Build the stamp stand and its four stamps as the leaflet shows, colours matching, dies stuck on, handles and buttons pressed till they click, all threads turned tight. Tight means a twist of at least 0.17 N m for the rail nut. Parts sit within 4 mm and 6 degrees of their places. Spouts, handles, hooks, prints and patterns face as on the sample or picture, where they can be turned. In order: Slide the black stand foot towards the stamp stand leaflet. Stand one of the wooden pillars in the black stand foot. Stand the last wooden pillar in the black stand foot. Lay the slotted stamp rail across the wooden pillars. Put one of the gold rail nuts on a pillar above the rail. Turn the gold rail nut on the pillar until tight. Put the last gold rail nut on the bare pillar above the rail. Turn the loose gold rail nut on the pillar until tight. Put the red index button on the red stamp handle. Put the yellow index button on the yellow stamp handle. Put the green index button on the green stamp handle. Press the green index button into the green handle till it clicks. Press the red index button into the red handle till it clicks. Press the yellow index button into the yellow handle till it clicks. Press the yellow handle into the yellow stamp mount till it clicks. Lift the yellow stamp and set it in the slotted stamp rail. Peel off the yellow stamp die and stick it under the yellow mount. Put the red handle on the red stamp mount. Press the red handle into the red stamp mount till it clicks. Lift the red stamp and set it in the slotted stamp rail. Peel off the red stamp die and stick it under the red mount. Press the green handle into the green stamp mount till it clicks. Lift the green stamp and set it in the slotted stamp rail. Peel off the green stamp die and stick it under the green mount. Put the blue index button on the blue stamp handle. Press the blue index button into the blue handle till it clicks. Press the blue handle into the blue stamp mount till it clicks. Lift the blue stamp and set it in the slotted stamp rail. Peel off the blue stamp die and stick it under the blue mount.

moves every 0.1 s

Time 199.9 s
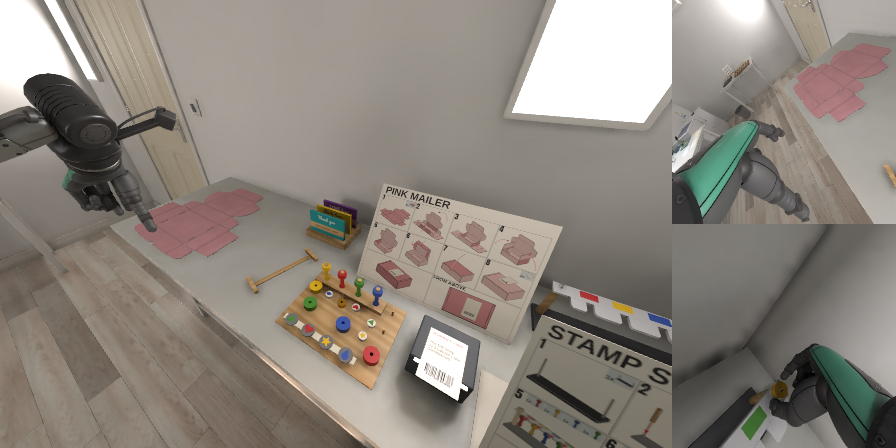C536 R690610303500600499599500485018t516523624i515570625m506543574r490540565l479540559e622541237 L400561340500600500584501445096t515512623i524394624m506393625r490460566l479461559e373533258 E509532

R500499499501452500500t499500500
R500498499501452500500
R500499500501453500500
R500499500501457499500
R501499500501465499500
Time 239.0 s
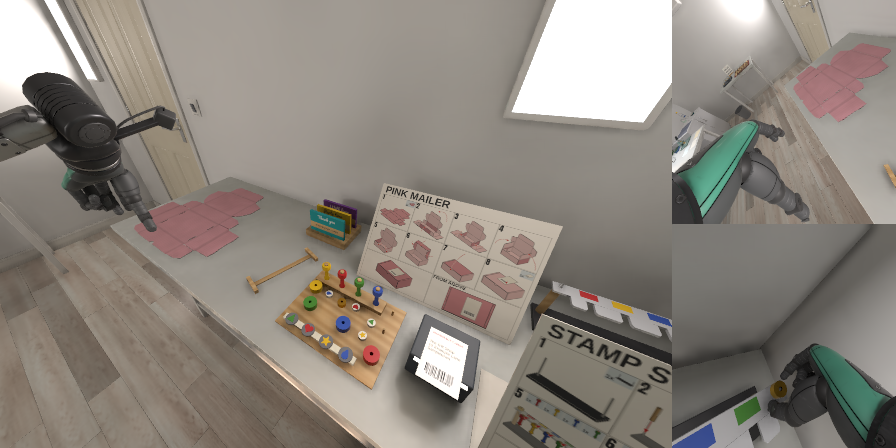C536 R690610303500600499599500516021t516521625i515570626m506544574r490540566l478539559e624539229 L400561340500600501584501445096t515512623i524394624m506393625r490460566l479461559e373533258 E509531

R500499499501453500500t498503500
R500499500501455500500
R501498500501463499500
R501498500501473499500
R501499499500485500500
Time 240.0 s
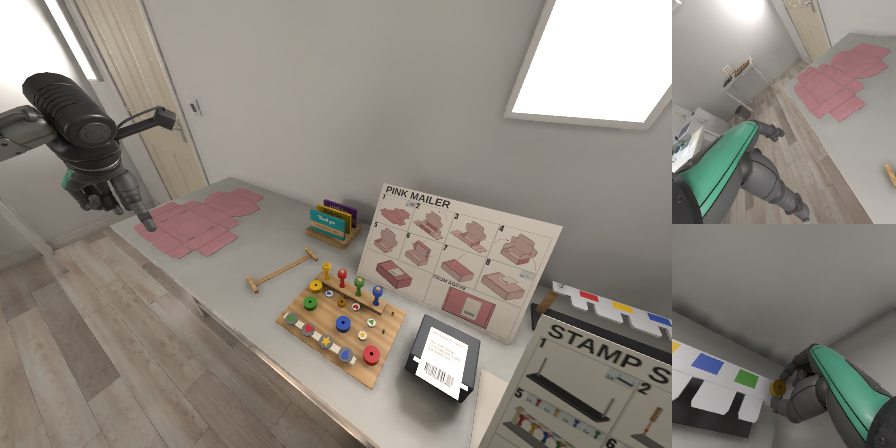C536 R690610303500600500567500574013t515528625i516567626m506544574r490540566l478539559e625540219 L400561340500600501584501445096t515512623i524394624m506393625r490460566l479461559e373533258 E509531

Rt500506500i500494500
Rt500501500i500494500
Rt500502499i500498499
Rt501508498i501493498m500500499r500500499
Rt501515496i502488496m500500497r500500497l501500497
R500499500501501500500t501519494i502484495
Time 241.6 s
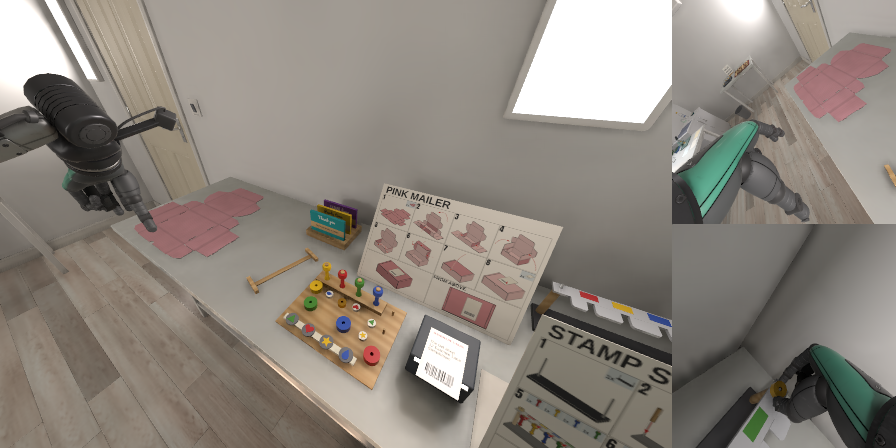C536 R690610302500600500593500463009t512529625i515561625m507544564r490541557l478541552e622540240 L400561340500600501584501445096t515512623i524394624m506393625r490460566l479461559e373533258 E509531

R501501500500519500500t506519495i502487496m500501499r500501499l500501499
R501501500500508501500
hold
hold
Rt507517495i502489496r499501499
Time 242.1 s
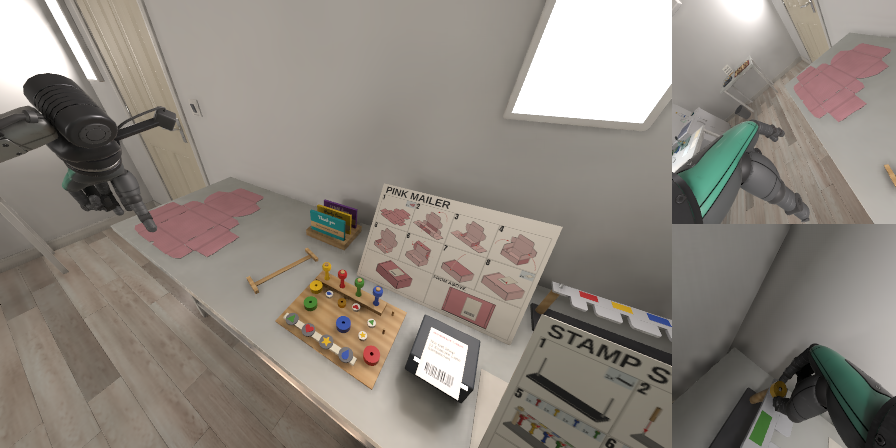C536 R690610303500600500588500453009t512529625i515561625m507545563r490542556l478542551e619542247 L400561340500600501584501445096t515512623i524394624m506393625r490460566l479461559e373533258 E509531

R501501500500500500500t503508498i501495498
Rt499500500i500501500r500499500
Rt500499500r501499501
Rt500499500i500502500
Rt501499500i500502500
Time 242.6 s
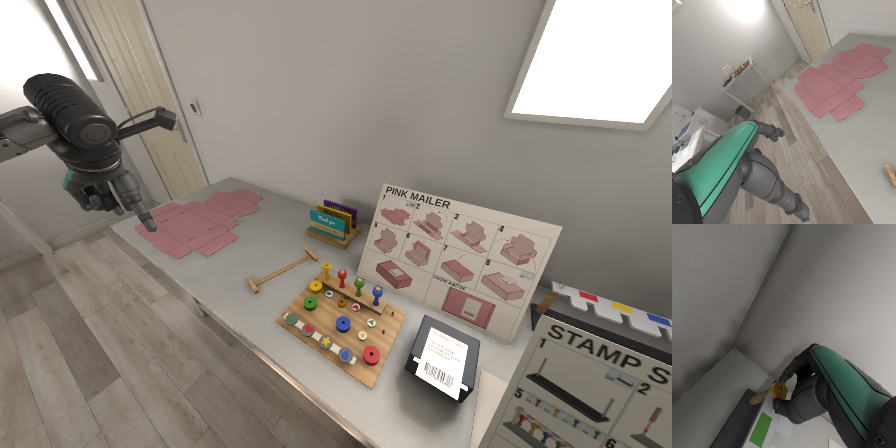C536 R690610303500600500588500453013t511526625i516563625m507545563r491542556l478542551e619541246 L400561340500600501584501445096t515512623i524394624m506393625r490460566l479461559e373533258 E509531

Rt501497500i500504500
Rt503495499i500506500m500498503r500499504l500499504
Rt504496499m500499506l500499503
Rm500500506r499499507l501498506
Rt503499500m500500506l500499503
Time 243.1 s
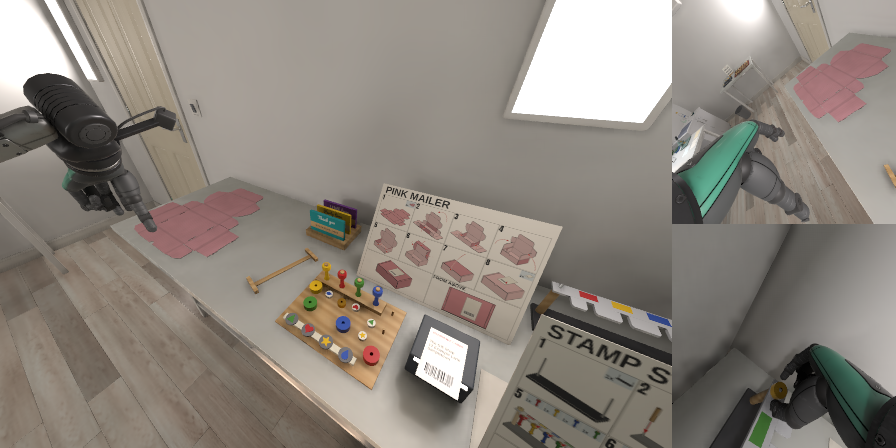C536 R690610303500600500588500453020t515522624i516570625m507544569r490540563l479540556e619542246 L400561340500600501584501445096t515512623i524394624m506393625r490460566l479461559e373533258 E509531

R500500500500496500500m500500505r500500504l500500503e502495497
R500500500500489500500m499500504r500500502l500500502
R500500500500476500500t501500501l501499502
R500499500500463500500r500500501l501500501
R500499499500455499500i499500500m500500501l501500501
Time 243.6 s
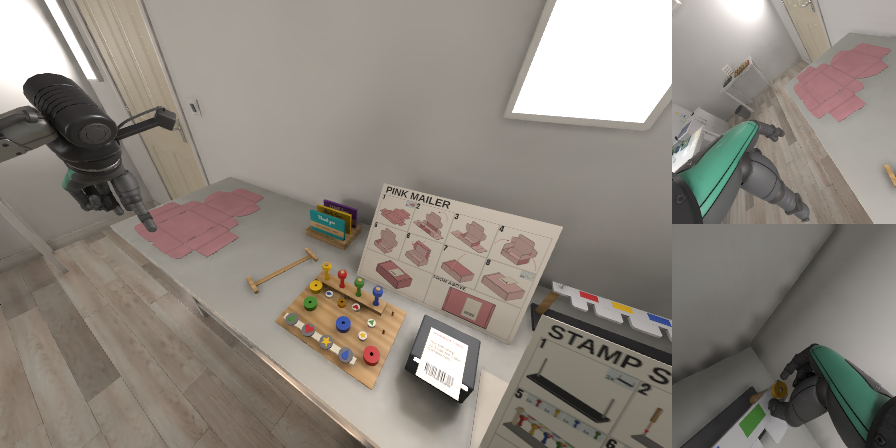C536 R690610303500600500600500491020t517522625i516570625m506544574r490540566l479539559e623539236 L400561340500600501584500445096t515512623i524394624m506393625r490460566l479461559e373533258 E509532

R500499499501452499500t498501500l500500501
R500499500501452500500
R500499500500453500500
R500499500501459499500
R501498500501468499500
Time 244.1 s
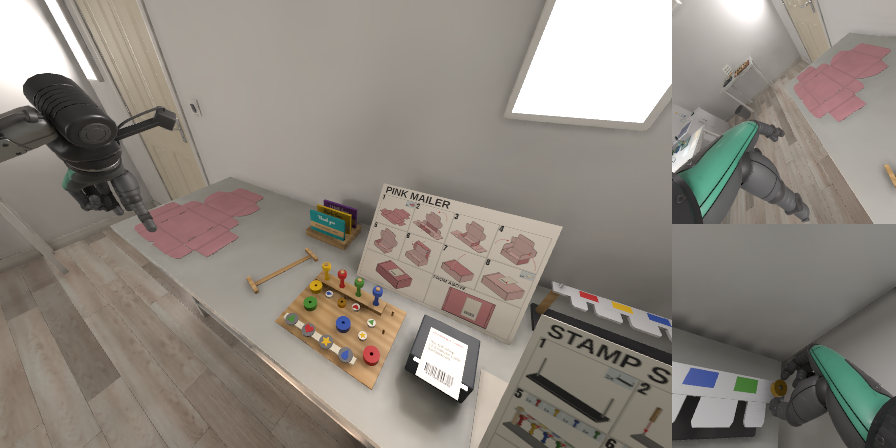C536 R690610303500600500576500565019t515523624i515570625m506544574r490540566l479539560e625540220 L400561340500600501584501445096t515512623i524394624m506393625r490460566l479461559e373533258 E509531

R501498499501480499500
hold
hold
R500500500t500501500
Rt500505500i500496500
hold
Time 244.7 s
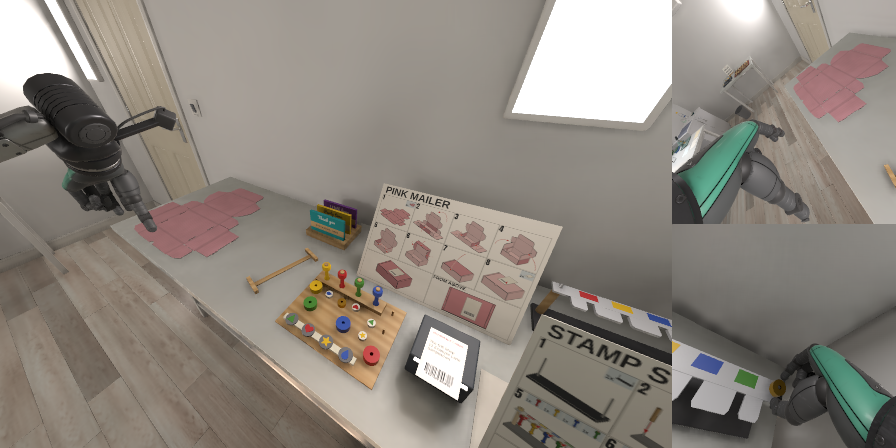C536 R690610303500600500568500574015t515526625i515569625m506544574r490540566l479539560e625540219 L400561340500600501584501445096t515512623i524394624m506393625r490460566l479461559e373533258 E509531

Rt500505500i500496500
Rt500505500i500496500
Ri500496500
Rt499499500i500495500
Rt500504499i500497499
Rt501509498i501493498m500500498r500500498l500500498
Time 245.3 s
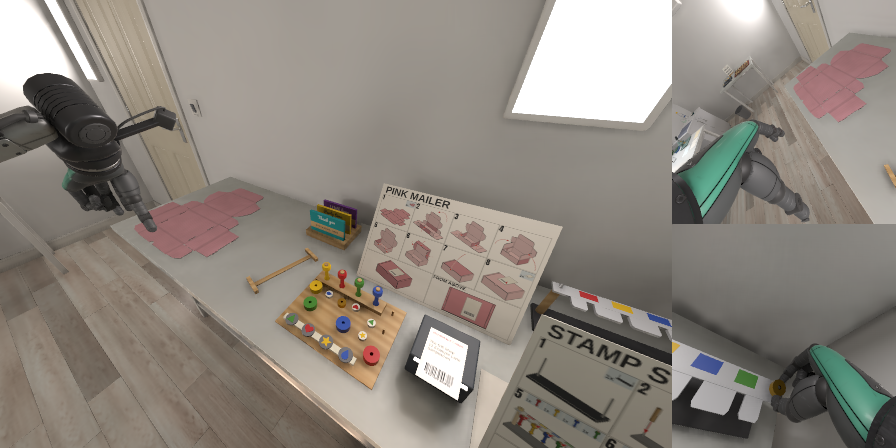C536 R690610303500600500568500574010t515529625i515564625m506544574r490540566l479539560e625540219 L400561340500600501584501445096t515512623i524394624m506393625r490460566l479461559e373533258 E509531

R500500500t501515496i502489496m500500497r500500497l501500497
Rt501516495i502487496m500500497
R500500501500504500500i502487496m500500497r500500497l501501497
R499499501500510501500i502487496m500500497r500500497
R499500501500520501500t502516495i502486496m500500497r500500497l500500498
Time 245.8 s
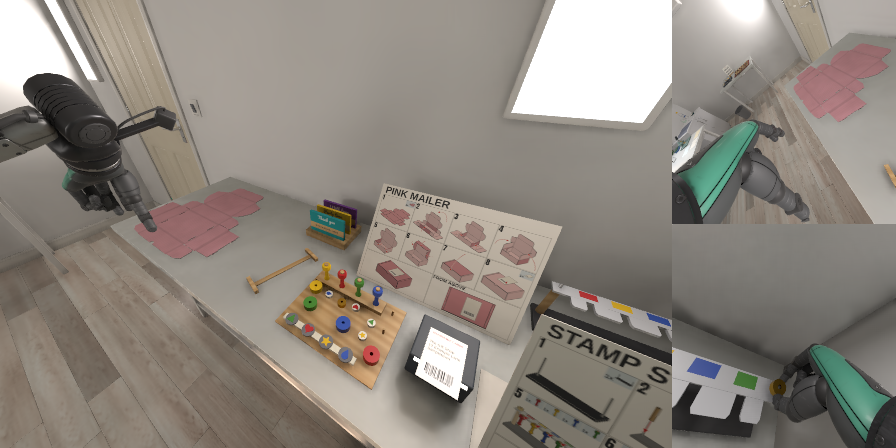C536 R690610302500600500575500567008t514531624i515563625m506544569r490540561l479540555e625540219 L400561340500600501584501445096t515512623i524394624m506393625r490460566l479461559e373533258 E509531

R500500501500532501500m500500497r500500497l500500498
R500500501500540500500m500500497l500500498
R500500501500545500500t504516495m500500497r500501497l500501498e499496527
R500500501499547500500
R501501501499548500500t505516495m500500497l500501498
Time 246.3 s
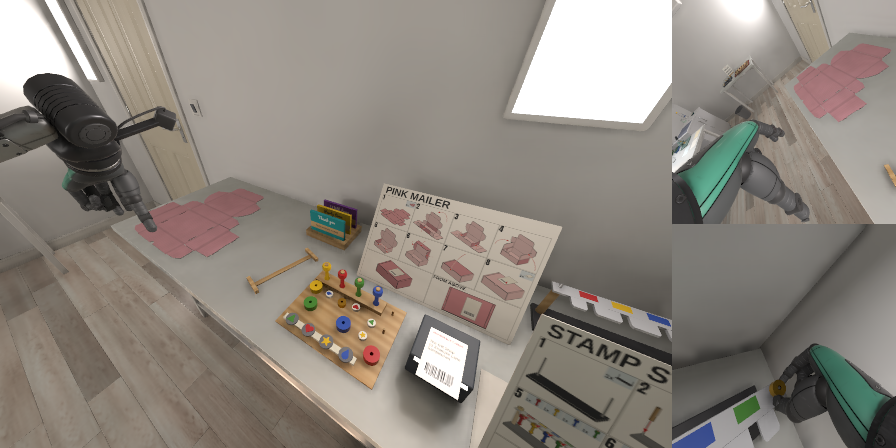C536 R690610302500600500600500498008t513530624i515562625m506544565r491541557l479541552e624539229 L400561340500600501584501445096t515512623i524394624m506393625r490460566l479461559e373533258 E509531

R501501501499545500500r499501499
R501501501499537500500
R501501501499525500500
R501501501500512500500t507518495i502489496m500501499r500502499l500501500
R502501501500504500500
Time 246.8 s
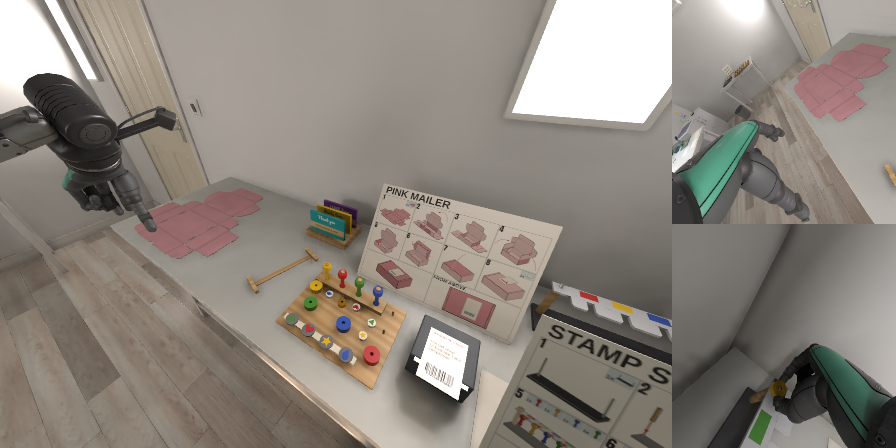C536 R690610302500600500588500453009t512529624i515562625m506545563r490543556l478542551e619541246 L400561340500600501584501445096t515512623i524394624m506393625r490460566l479461559e373533258 E509532

R502501501
hold
Rt505511497i501493498
Rt501502500i500499500
Rt500499500i500501500
Rt500499500i500501500
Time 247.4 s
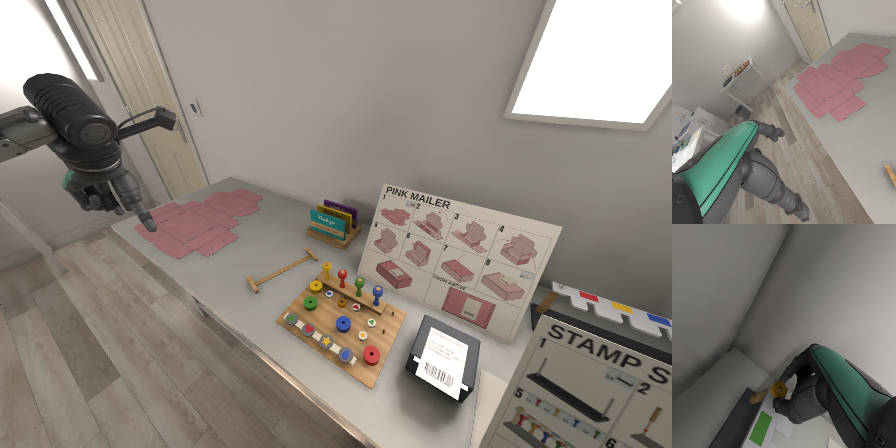C536 R690610303500600500588500452012t511527624i515563625m506545562r490543556l478542551e619541247 L400561340500600501584501445096t515512623i524394624m506393625r490460566l479461559e373533258 E509531

Rt501499500i500502500
Rt501498500i500503500
Rt503496500i500505500m500499503r500498502l500499502
Rt504496500m500499506r500499503l500499503
R500501500t505496500i500503500r500498507l501498505
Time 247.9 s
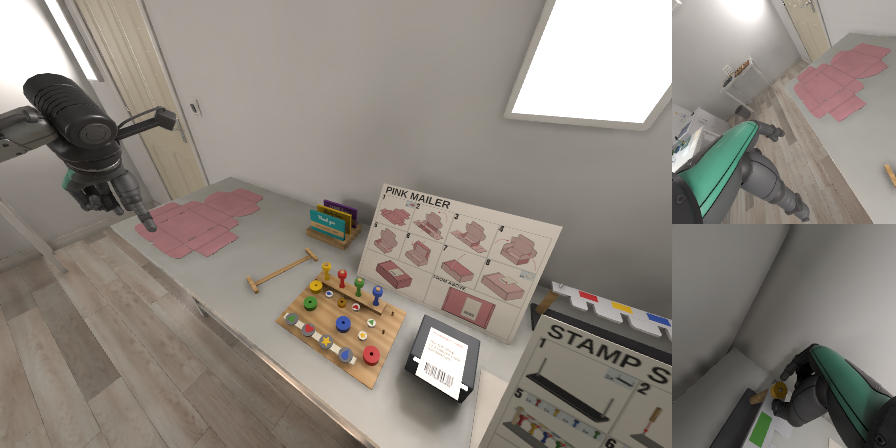C536 R690610303500600500588500452018t513524624i515568625m506544567r490542559l478541553e619541247 L400561340500600501584501445096t515512623i524394624m506393625r490460566l479461559e373533258 E509531

Rt505497500m500500506r500500505l500499503
R500501500500498500500m500500506r500500502l501498503
R500500500500492500500t502499500r500500502l501499503
R500500500500482500500
R501500500500468499500t500500501i499501501m500500502r500500502
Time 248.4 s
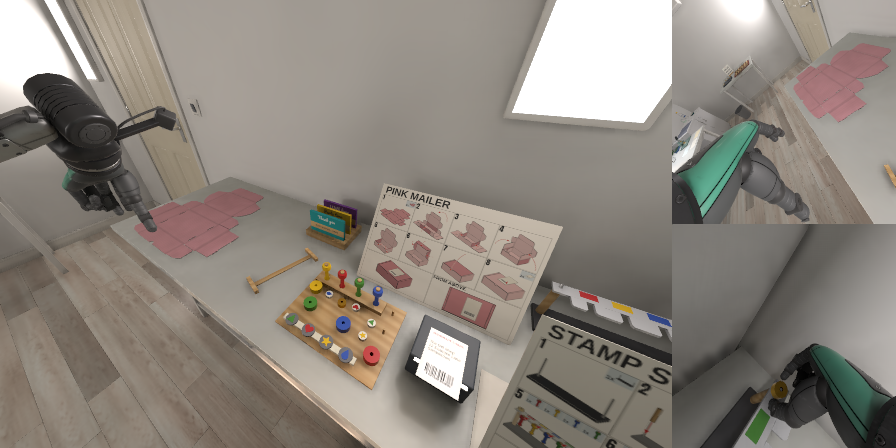C536 R690610303500600500595500469019t517522624i515570625m506544573r490541564l479539558e621540242 L400561340500600501584501445096t515512623i524394624m506393625r490460566l479461559e373533258 E509531

R500499499500457499500r500500502l500500501
R500499499500452500500l500500501
R500499499501452500500t498501500i500499500r500499501
R500499499501453500500
R500499499501457499500
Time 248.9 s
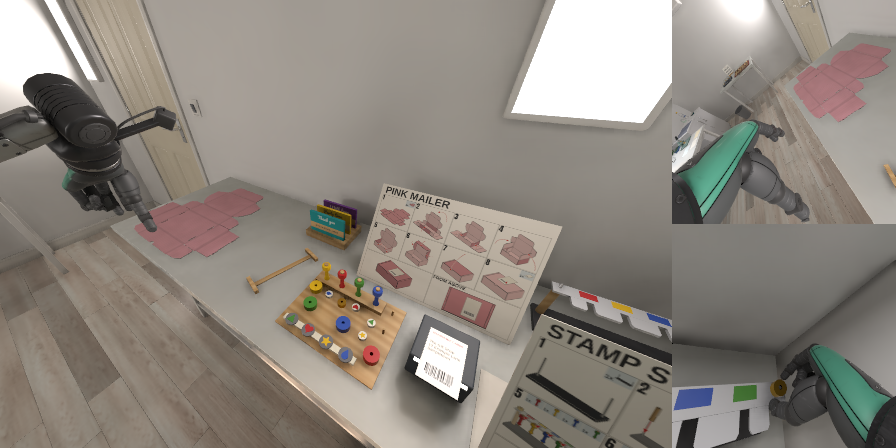C536 R690610303499600499586501550019t516523625i515570626m506544574r490540566l479539559e625540222 L400561340500600501584501445096t515512623i524394624m506393625r490460566l479461559e373533258 E509531

R501499500501465499500
R502499500501475499500
R502499500501487499500
hold
hold
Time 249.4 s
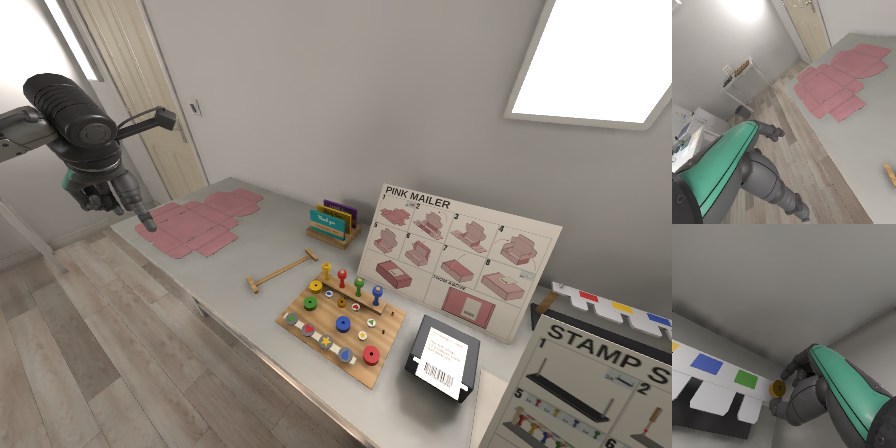C536 R690610303501600500567499574019t516523625i515570626m506544574r490540566l479539559e625540219 L400561340500600501584501445096t515512623i524394624m506393625r490460566l479461559e373533258 E509531

Rt499505500i500494500
Rt499506500i500493500
Rt500506500i501493500
Rt500506500i501493500
Rt500500499
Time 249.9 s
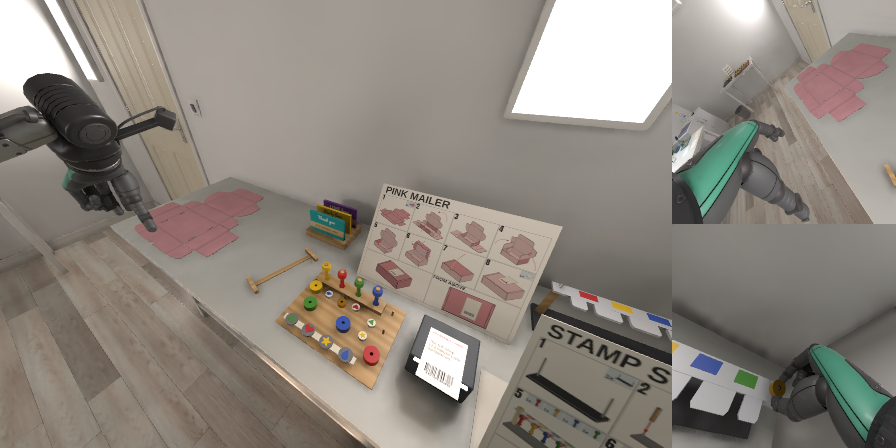C536 R690610303501600500567499574010t515528625i515563627m506544574r490540566l479539559e625540219 L400561340500600501584501445096t515512623i524394624m506393625r490460566l479461559e373533258 E509531

Rt501506498i501493498m500500499
Rt501512496i502488495m500500497r500500497l500501498
Rt502518495i503483494l501500497
R499499500500502501500i502484494m500500497r500500497l501500497
R499499500500507501500m500500497r500500497l501501498
R499500500500516501500t501516495m500500497r500500497l500500498
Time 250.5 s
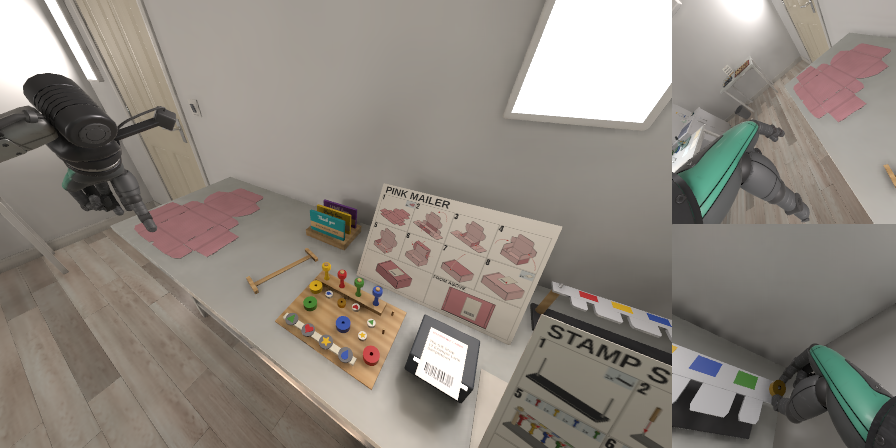C536 R690610303500600500571500571009t515529624i515562626m507544570r490540562l479540556e625540219 L400561340500600501584501445096t515512623i524394624m506393625r490460566l479461559e373533258 E509531

R499500500499528500500m500500497r500500497l500500498
R499500500499537500500e500497512
R500500500500543500500t503515496m500500497r500501497l500501498
R500500500500546500500
R500501500499548500500m500500497l500501498e493497542
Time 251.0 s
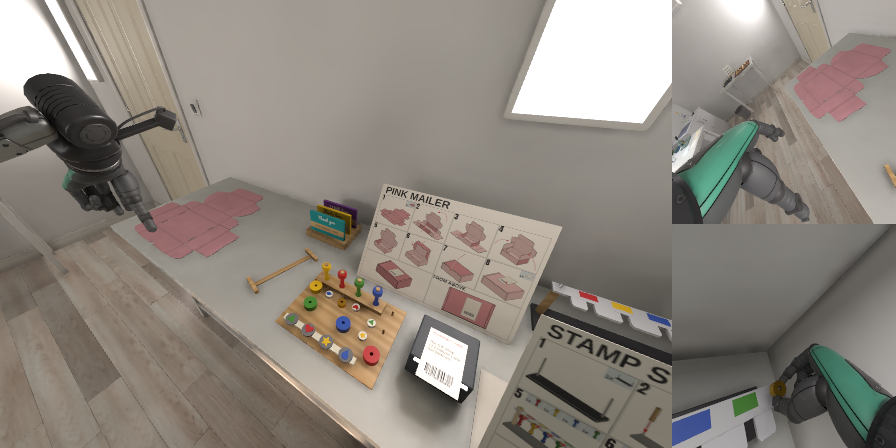C536 R690610303500600500599500513009t513529624i515562625m507544566r490541558l479540553e624539227 L400561340500600501584501445096t515512623i524394624m506393625r490460566l479461559e373533258 E509531

R501501501499547500500t504516495m500500497r499501498
R501501501499540500500
R500501501499530501500
R500501500500517501500t506517496i502487496m500501499r500502499l500501499
hold
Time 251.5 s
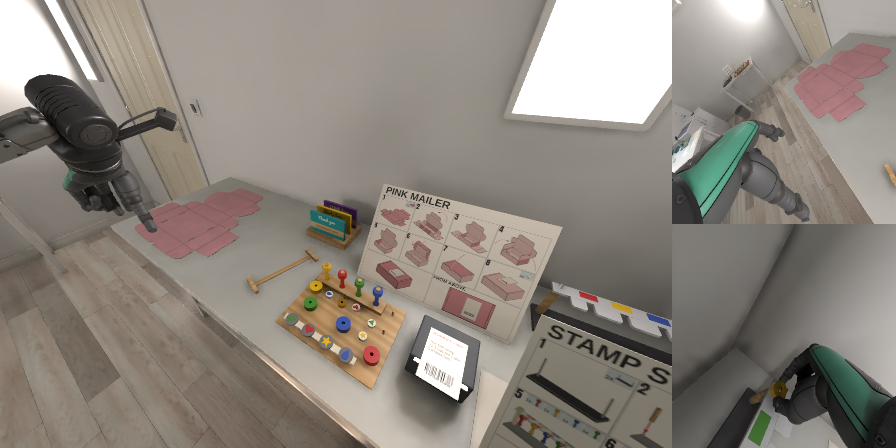C536 R690610303500600500588500453009t512528624i515561625m507545563r490542556l478541551e619541246 L400561340500600501584501445096t515512623i524394624m506393625r490460566l479461559e373533258 E509531

R501501500500501500500
hold
Rt506514496i502489496
Rt502505499i501496499
Rt500499500i500501500
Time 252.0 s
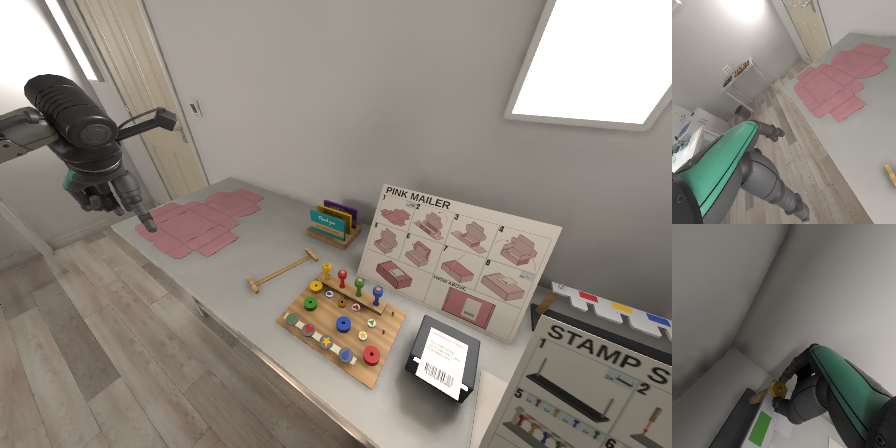C536 R690610303500600500588500452011t512527624i516561625m507545563r490543555l478542551e619541247 L400561340500600501584501445096t515512623i524394624m506393625r490460566l479461559e373533258 E509531

Rt500499500
Rt500499500i499502500
Rt501498500i500503500
Rt502495500i500506500m500500501r500499501l500500501
Rt503495500i500506500m500499505r500498504l500498504
Rt503495500m500499506l500499503
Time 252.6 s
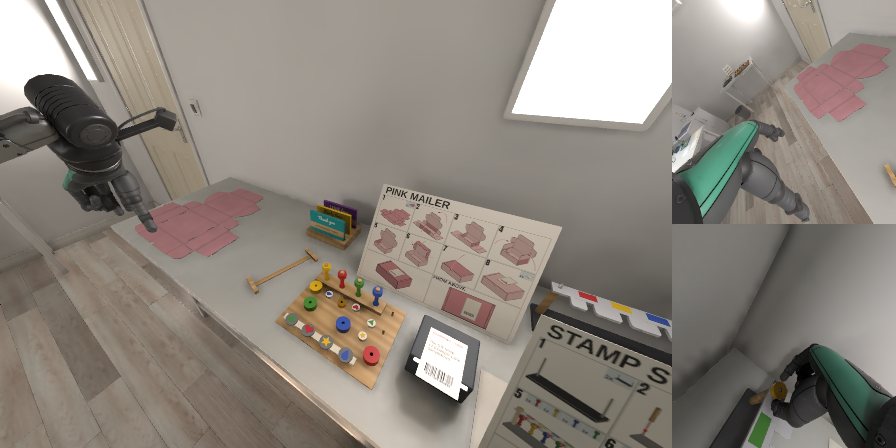C536 R690610303500600500588500452019t513523624i515568625m507544566r490542558l478541553e619541247 L400561340500600501584501445096t515512623i524394624m506393625r490460566l479461559e373533258 E509531

Rt503496500i500502500m499500506r500498506l501498505
Ri500501500m499500506r500500504l500500503
R499501501500494500500t503499500m500499505r500500504l500500503
R500500501500486500500r500500502
R500500500500473500500t501499501m500500502r500500502l501500502
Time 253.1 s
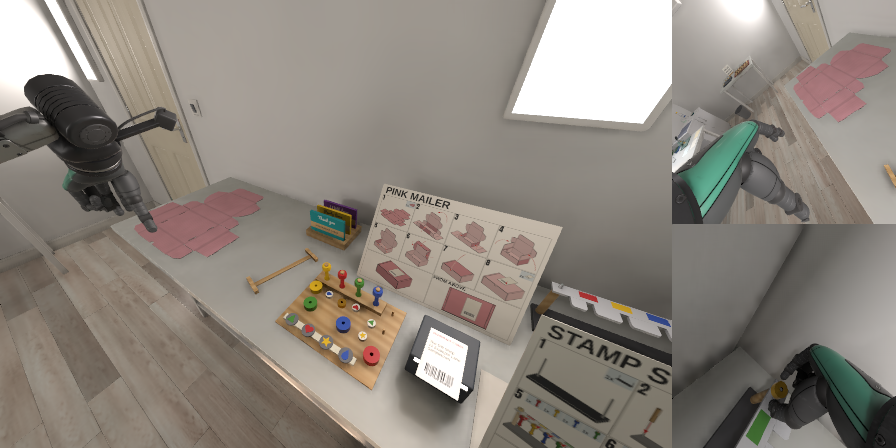C536 R690610303500600500594500465021t517521624i515570625m507543573r490541564l478540558e620540243 L400561340500600501584501445096t515512623i524394624m506393625r490460566l479461559e373533258 E509531

R500499499500461499500t500500501r500500502
R500499499500454499500t499500501
R500499499500452499500r500499501l500499501
R500499499501453500500t498501500
R500500499501454500500
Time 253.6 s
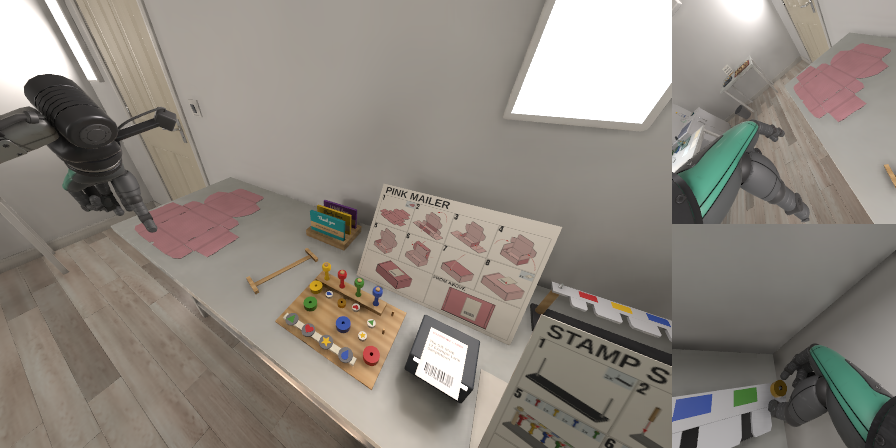C536 R690611303499600499590501544020t516521625i515570625m506544574r490540566l478539559e625540223 L400561340500600501584501445096t515512623i524394624m506393625r490460566l479461559e373533258 E509531

R501499499501461499500t499502500l501500500
R502498499501470499500
R502498500501483499500
R501499500501493500500
hold
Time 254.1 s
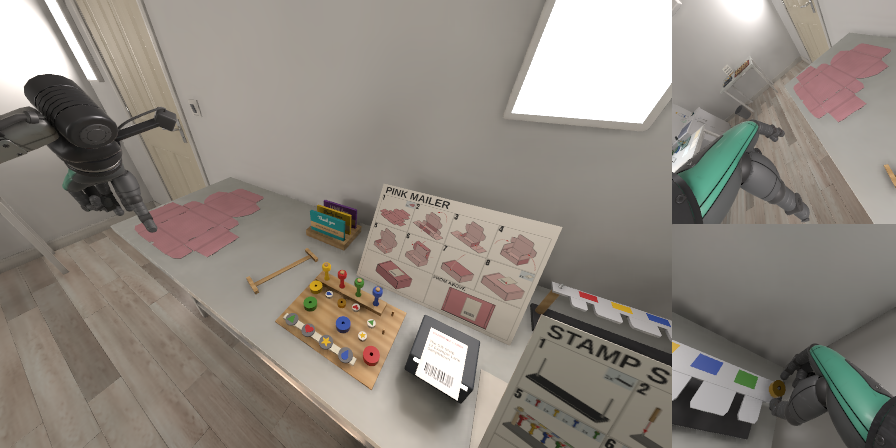C536 R690610303500600500567500574019t515523625i515570625m506544574r490540566l479539559e625540219 L400561340500600501584501445096t515512623i524394624m506393625r490460566l479461559e373533258 E509531

Rt500503500i500498500
Rt500507500i500495500
hold
Rt500506500i500495500
Rt500501499i500495500
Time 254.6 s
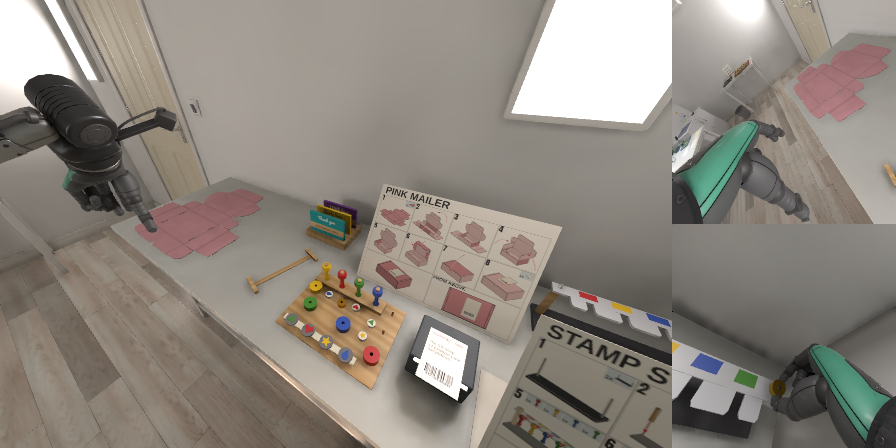C536 R690610303500600500567500574011t515529625i515565626m506544574r490540566l479539559e625540219 L400561340500600501584501445096t515512623i524394624m506393625r490460566l479461559e373533258 E509531

Ri500495500
Rt500507498i500495498
Rt500514497i501490497m500500497r500501498l500500498
Rt501520495i502486495r500500497
R499500500500505500500m500500497r500500497l501500497
R499500501500512500500t502517495i503485495m500500497r500500497
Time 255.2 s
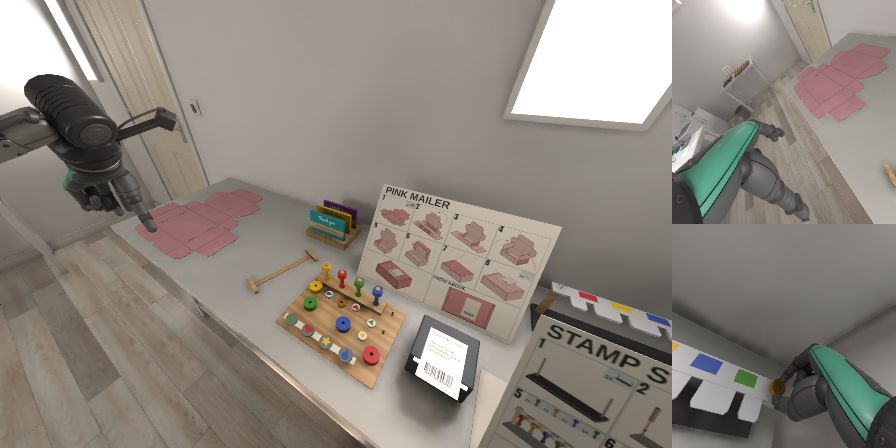C536 R690610303500600500569500572007t515531624i515563625m506544571r490540563l479539557e625540219 L400561340500600501584501445096t515512623i524394624m506393625r490460566l479461559e373533258 E509531

R499501501499523501500m500500497r500500497l501500498
R500501501500534501500m500500497r500500497l500500498
R500500501500542500500e500496518
R500501502500546500500t505517495m500500497r500500497l500500498
R501501502499548500500
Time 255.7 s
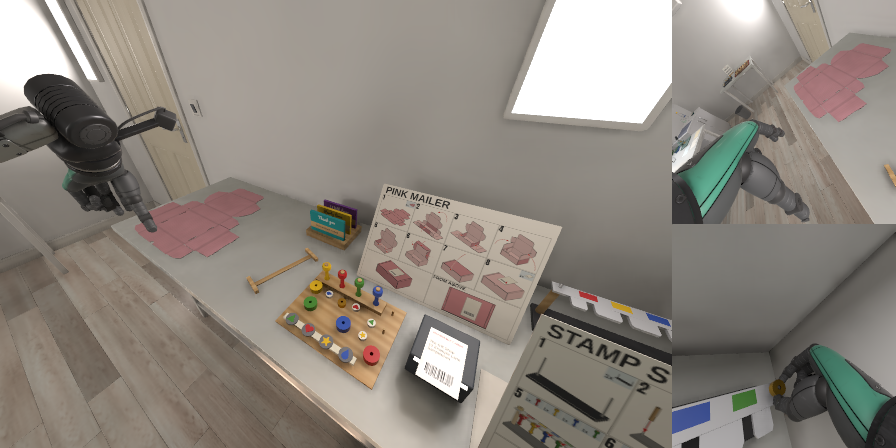C536 R690610303500600501598500519008t512531624i516562625m506544567r490540559l479539554e625539226 L400561340500600501584501445096t515512623i524394624m506393625r490460566l479461559e373533258 E509531

R501501502499548500500t506517495i501487496m500500497r500501498l500501498
R501502501499543500500
R501502501499534500500t507518495m500501498r499501499l500501499
R501502501500522500500
R501502501500510500500t508518495m500501499r500501499l500501499
